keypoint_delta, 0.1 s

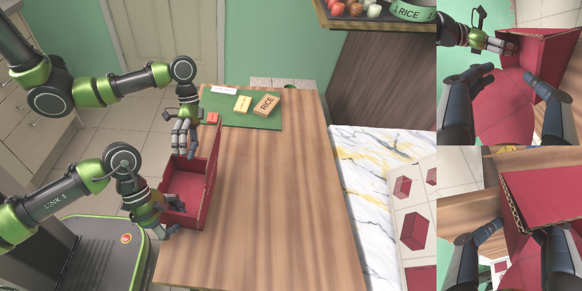R -113 635 298, 45 88 15, 8 -20 98, 23, tips 0 -17 143, 12 25 145, -12 21 147. L -94 549 455, -6 43 -90, 28 87 40, 48, tips 0 32 145, 12 -33 147, -12 -33 147. Base. Camera 663, -1 75 66, 100 1 0

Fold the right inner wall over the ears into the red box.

R501501496501495520498501489t500504499i500493499m500486496 L499514499507527512491465487t500534498i500500500m500500500
